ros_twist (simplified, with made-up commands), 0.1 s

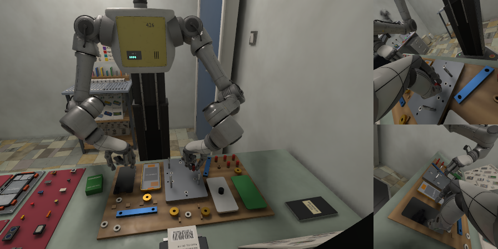R 492 -95 79, 0 2 -100, 6 100 2, 33, tips 13 16 134, 16 85 136, 6 47 80, -11 43 71. L 517 183 66, -4 -5 -100, 57 82 -6, 4, tips 17 -40 134, 26 -59 136, 6 -61 135, -11 -46 61. Base. Camera 1088 63 544, -88 14 -45, 15 99 1

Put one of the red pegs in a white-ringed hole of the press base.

right_twist: {linear: {x: 0.000, y: 0.000, z: 0.000}, angular: {x: 0.00, y: 0.00, z: 0.00}}
right_gripper: {position: 0.033}
right_thumb: {thumb_x: 0.000, thumb_y: 0.000, thumb_z: 0.000}
right_index: {index_x: 0.000, index_y: 0.000, index_z: 0.000}
right_middle: {middle_x: 0.000, middle_y: 0.000, middle_z: 0.000}
right_ring: {ring_x: 0.000, ring_y: 0.000, ring_z: 0.000}
left_twist: {linear: {x: 0.070, y: -0.213, z: 0.001}, angular: {x: -0.01, y: 0.05, z: -0.60}}
left_gripper: {position: 0.000}
left_thumb: {thumb_x: -0.010, thumb_y: -0.003, thumb_z: -0.009}
left_index: {index_x: 0.000, index_y: 0.000, index_z: 0.000}
left_middle: {middle_x: 0.000, middle_y: 0.000, middle_z: 0.000}
left_ring: {ring_x: 0.000, ring_y: 0.000, ring_z: 0.000}
cmd_vel: {linear: {x: 0.000, y: 0.000}, angular: {z: 0.00}}
